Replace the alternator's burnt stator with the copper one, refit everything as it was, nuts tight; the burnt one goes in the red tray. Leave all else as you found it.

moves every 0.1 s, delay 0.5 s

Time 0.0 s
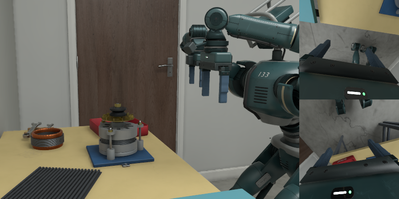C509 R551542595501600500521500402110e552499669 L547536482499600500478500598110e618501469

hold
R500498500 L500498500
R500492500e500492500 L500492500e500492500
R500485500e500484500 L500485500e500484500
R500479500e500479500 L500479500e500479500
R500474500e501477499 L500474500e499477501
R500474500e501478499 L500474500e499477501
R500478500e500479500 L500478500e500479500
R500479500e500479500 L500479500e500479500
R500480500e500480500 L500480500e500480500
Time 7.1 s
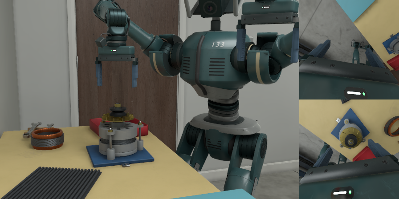C509 R474534521500600500403500526110e457464593 L568508441500600500422500562110e631472476

R460516532500530500460e478531536
R459516533500531500464e482531537
R459516534500531500500e486532536
R459516533500531500500e491528534
R459517533500531500500e493530531
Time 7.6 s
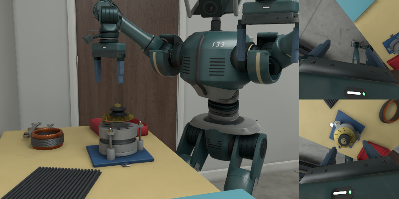C509 R463533531500600500421500561072e452468605 L568508441500600500422500562110e631472476

R459516533501531500500
R459516533500531500500
R459516533500531500500e501523525
R459517533500531500500
R458517534501531500500
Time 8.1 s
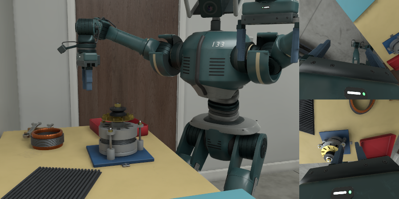C509 R439543550500600499473501596036e445485624 L568507441500600500422500562110e631472476

R459516533501530500500
R460516532500530500500
R459516532500530501500
R460516533500530501500
R459516533500531500500
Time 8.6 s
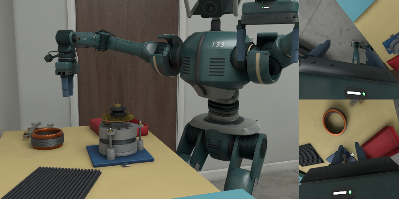C509 R419551567500600500526500597036e446497637 L568508441500600500422500562110e631473476

R460516532500531500500
R459516532500530500500
R460516532500529501500
R463515530500528501500
R471511522500522500500
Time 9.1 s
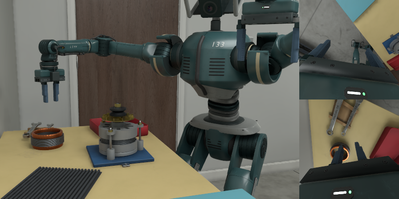C509 R397560585501600500574500567036e446502641 L568508441500600500422500562110e631473476

R480508514500515500500
R490504507501508501500
hold
hold
hold
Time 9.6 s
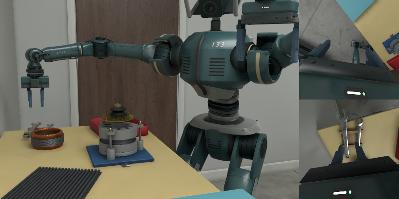C509 R376568602501600500598499519036e444503634 L568508441500600500422500562110e631473476

R500511497
R500523494
R501535491
R501541489
R501537492
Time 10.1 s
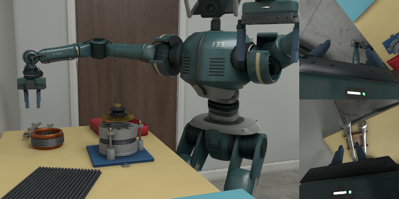C509 R375569603500600501599500514036e443504632 L568508441500600500422500562110e631473476

R501527494499501500500
R500518497
R500514499500500500500
R500509500
hold
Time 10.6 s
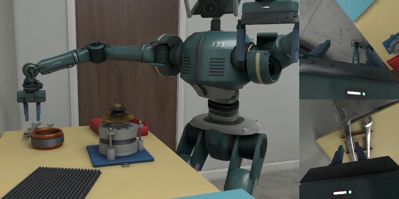C509 R375587599500600501599500514036e441510627 L567508440500600500422500562110e631473476

hold
hold
hold
R500500500500500500464
hold
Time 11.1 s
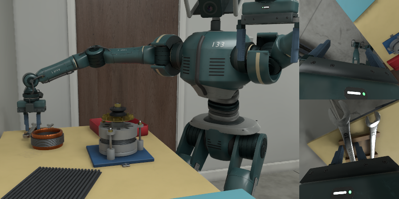C509 R375593598500600500599500514036e441512624 L568508441500600500422500562110e631472476

hold
hold
hold
hold
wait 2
R500488500
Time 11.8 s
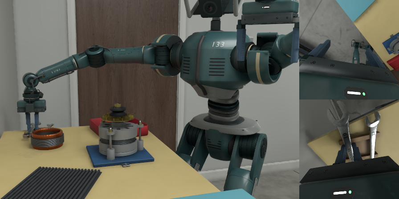C509 R375592598500600500599500514020e441512624 L568508441500600500422500562110e631472476

R501476500500498500500
R504465498500488500500
R509462495500475500500e505482516
R520468488500465500500e507483521
R531477482500458500500
R537482478500455500500
R540483476500454500500
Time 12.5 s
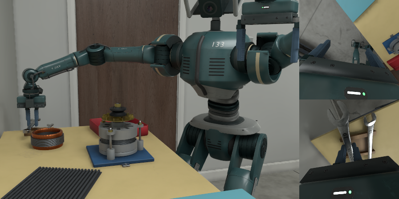C509 R376581597500600500596500526020e442509628 L568508441500600500422500562110e631473476

R541483476500454500500
R541483476500453500500
R540483476500454500500
R540483476500454499500
R540483476501454499500
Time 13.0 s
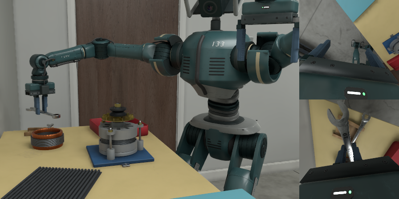C509 R392571588499600500556500583020e446504640 L568508441500600500422500562110e631472476

R541483475500453500500e499491495
R541483475500453500500
R540483477500454500500
R540484477500455500500
R540484477500454499500
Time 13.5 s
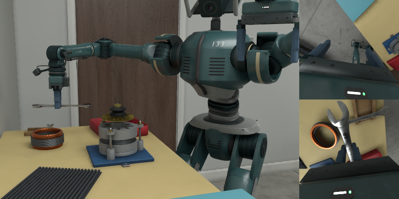C509 R413562575500600500472500596020e447504642 L568508441500600500422500562110e631472476

R540483476501454499500
R540483476501454500500e495485478
R539484476500455500500e496484477
R537485478500457500500e497485477
R529490483500464500500e498490480
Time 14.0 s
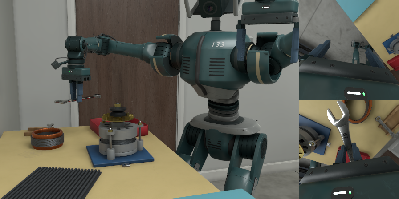C509 R437552561500600500405500532020e445499637 L568507441500600500422500562110e631472476

R520497488500472500500e499493486
R510508494500483499500
R504517498500491500500
R502517498500496500500
R502512497
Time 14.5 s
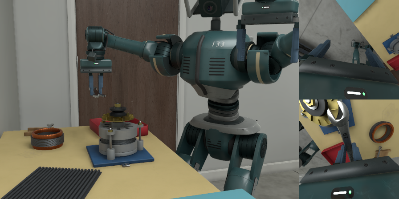C509 R455545551499600500407500463020e443491625 L568508440500600500422500562110e631472476

R502506498
hold
hold
hold
hold
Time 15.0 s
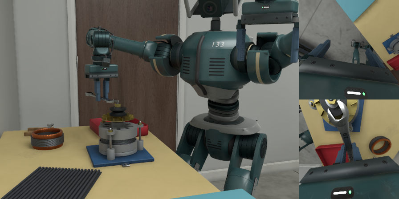C509 R458552548500600500416500446020e442492622 L568508441500600500422500562110e631472476

R501499499500501500500
R502499499500502500500
R503500498
R503500497
R502499497
R503499496
R505499495
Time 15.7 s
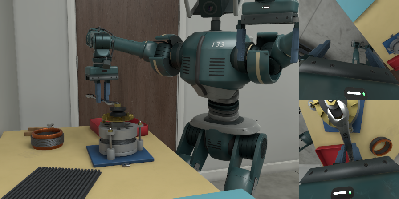C509 R458552548500600500415500447020e442492621 L568508441500600500422500562110e631472476

R506499494
R507499492
R500499500500500500500
R495500505
hold
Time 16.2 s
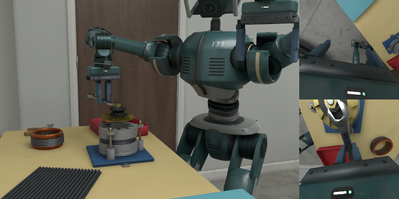C509 R459552548500600501414500449020e442492620 L567507441500600500422500562110e631472476

hold
hold
hold
R497499502499500500500
R495499503
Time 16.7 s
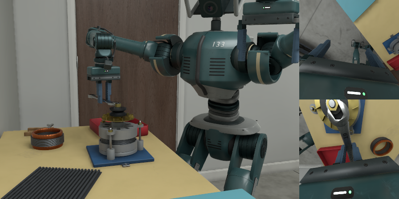C509 R459552547500600501414500449020e442492620 L568507441500600500422500562110e631472476

R496499503
hold
hold
hold
R500499499
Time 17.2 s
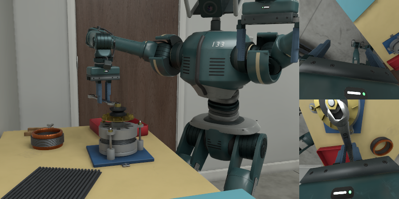C509 R459552548500600500414500448020e442493621 L568508441500600500422500562110e631472476

R501499498
R502499497
R502500497
R503500498
R505499497
R506499496
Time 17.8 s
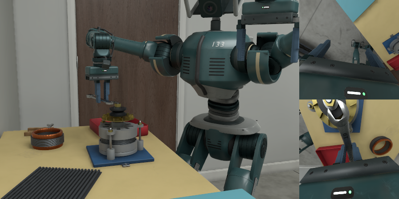C509 R458552548500600500414500448020e442493621 L568508441500600500422500562110e631472476

R506499494499499499500
R504500496
R503500497
R503499497
R503499497
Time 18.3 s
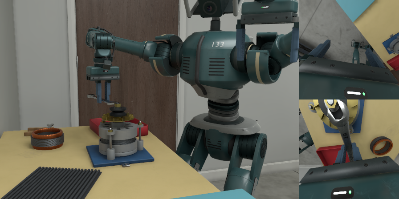C509 R460552547500600500414500448020e442492619 L567507441500600500422500562110e631472476

R503499497
R504500497
R503500497
hold
R501499499
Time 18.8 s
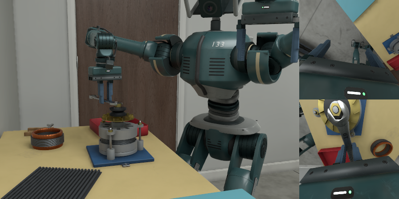C509 R462552545500600500415500448020e442492617 L568508440500600500422500562110e631472476

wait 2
R498499497499495500500
R495499495499490500500
R493499492500486500500
R490498489500482501500
R489498487499480501500
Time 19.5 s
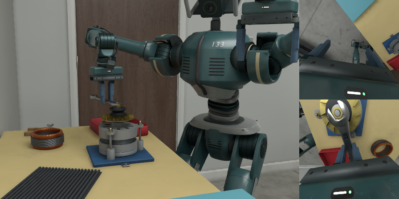C509 R463552544500600500415500448020e442491616 L567508441500600500422500562110e631472476

R490498487499480501500
R491498486499480501500e501495490
R492498486499481501500e501496490
R493498485499481501500
R494498485499482501500
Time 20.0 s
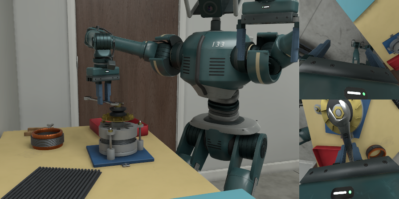C509 R459552541501600501429501430020e442492614 L568507441500600500422500562110e631472476

R496498486499482500500
R497498487499484500500
R499499492499490500500
hold
R501499499
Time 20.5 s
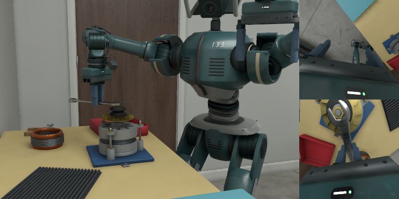C509 R455552535500600501457501410020e442492608 L567507441500600500422500562110e631473476

hold
R500499499
R495499500500501500500
R489498501500502500500
R486497501
R488494501500503500500
R493484501500505500500
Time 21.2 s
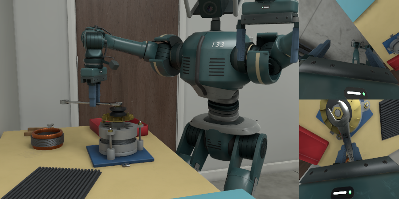C509 R454552532500600500471500404020e442492606 L567508441500600500422500562110e631473476

R496474501499509500500
R493476506500521500500e502490507
R487486512500535500500e502492512
R479500519500542500500e500500519
R474509524500544500500e499506524
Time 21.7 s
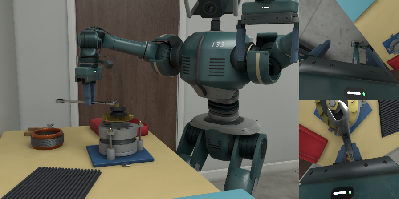C509 R449550532500600501468501405020e442492607 L567508441500600500422500562110e631473476

R472513526500544500500e499509525
R471514526500544500500e500510524
R471515526500545500500e501510523
R470514526500545500500e502509522
R470514527500546500500e502509520
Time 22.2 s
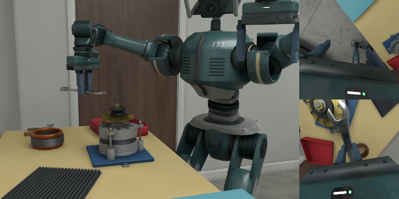C509 R442544538500600500423500436020e442490615 L568508440500600500422500562110e631472476

R470514527500545500500e502509517
R471514527500545500500e502509515
R471514526500545500500e503508515
R470514526500545500500e502507511
R470514526500544500500e502508510
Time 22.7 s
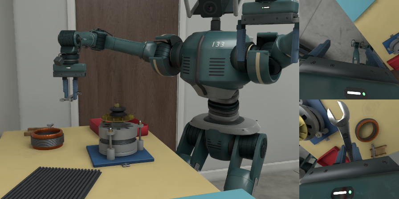C509 R426552553500600500401500515020e443496627 L568508441500600500422500562110e631472476

R471514527500545500500e502507509
R471514527500545500500e502504507
R470514526500545500500
R470514527500546500500
R470515527500546500500
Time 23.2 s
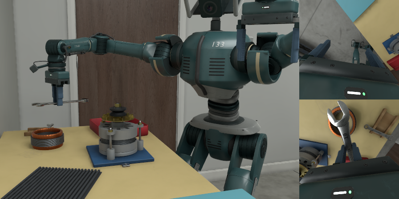C509 R409560567500600500446500584020e444500634 L568507441500600500422500562110e631472476

R471514527500545500500
R471514526500545500500
R471514525500544500500
R473515523500543500500
R477517521500541500500
